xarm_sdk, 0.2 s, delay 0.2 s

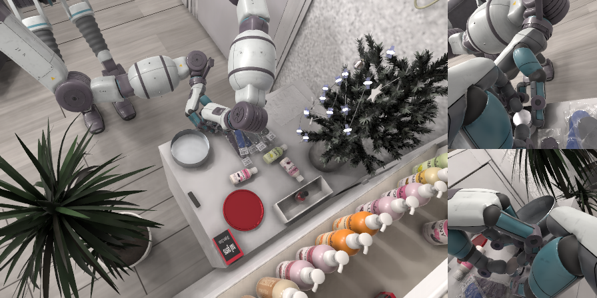R 678 312 12, 89 23 -39, 25 -97 1, 6, tips 24 39 152, 36 75 155, 9 54 87. L 686 310 23, 1 0 -100, 90 43 0, 10, tips 25 -36 132, 27 -78 135, 9 -55 78. Camera 1056 7 932, -28 29 -91, 52 85 11
right.set_servo_cartesian([677.7, 311.8, 12.1, 179.2, -67.3, 15.2])
right.set_gripper_position(40)
right.move_thumb(23.8, 38.9, 152.5)
right.move_index(35.8, 75.4, 154.7)
right.move_middle(8.6, 54.2, 86.9)
left.set_servo_cartesian([685.7, 309.6, 23.1, 179.7, 0.4, 115.6])
left.set_gripper_position(73)
left.move_thumb(25.3, -35.9, 132.3)
left.move_index(27.1, -77.8, 134.7)
left.move_middle(8.7, -55.3, 78.2)

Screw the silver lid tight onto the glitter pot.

right.set_servo_cartesian([678.9, 311.2, 11.0, 180.2, -67.5, 14.3])
right.set_gripper_position(0)
right.move_thumb(26.7, 67.0, 142.5)
right.move_index(29.2, 46.2, 142.5)
right.move_middle(8.4, 54.2, 81.4)
left.set_servo_cartesian([685.1, 309.4, 15.2, 179.8, 0.2, 115.4])
left.set_gripper_position(0)
left.move_thumb(26.4, -52.3, 125.4)
left.move_index(29.6, -61.5, 127.1)
left.move_middle(8.7, -54.8, 79.3)
